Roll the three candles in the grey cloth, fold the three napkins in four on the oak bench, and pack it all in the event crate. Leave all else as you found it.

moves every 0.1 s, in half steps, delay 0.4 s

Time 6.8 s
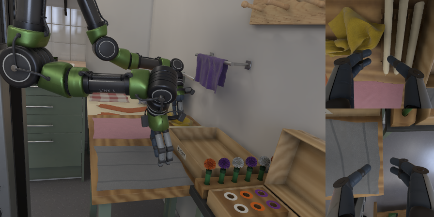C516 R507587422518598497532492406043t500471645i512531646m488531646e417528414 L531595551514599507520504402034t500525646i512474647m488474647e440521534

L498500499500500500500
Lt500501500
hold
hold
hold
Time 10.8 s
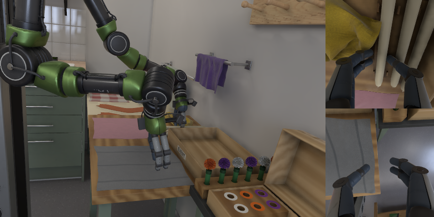C516 R505587418519598497530491405045t500469646i512531646m488531646e415527416 L533608549507600501527499404030t500524645i512477647m488477647e452515538

L500498496t500492498i500506498m500507498
Lt500493498i500507498m500507498
Lm500508498
hold
hold
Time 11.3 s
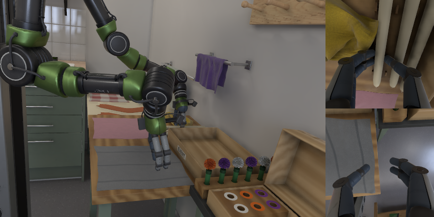C516 R505587418519598497530491405045t500469646i512531646m488531646e415528416 L534608548507600502527500404018t500517644i512482646m488482646e451515538

L497484496
L497468496
L494450494500502500500
L486438492
L465430481
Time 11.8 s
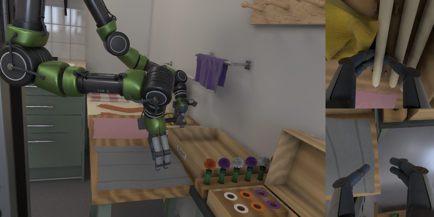C516 R505587418519598497530491405045t500469646i512531646m488531646e415527416 L534608548507600502527500404017t500516644i512482646m488481646e452515538

L444428470
L428442457
L423460449
L426480440
L432492432
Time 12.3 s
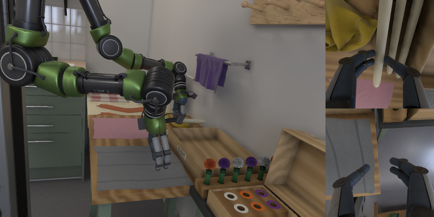C516 R505587418519598497530491405045t500469646i512531646m488531646e415527416 L530597546507600502526500403017t500516644i512483646m488482646e444520535

L437498423
L441498416497502501500
L444498409
L447498404
L449500400500502500500
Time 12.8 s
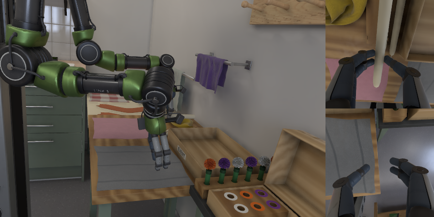C516 R505587418519598497530491405045t500469646i512531646m488531646e415528416 L515590534507600502526500403017t500516644i512483646m488483646e425527527

L452500399
L454500400
L457500402
L459502403
L463506400
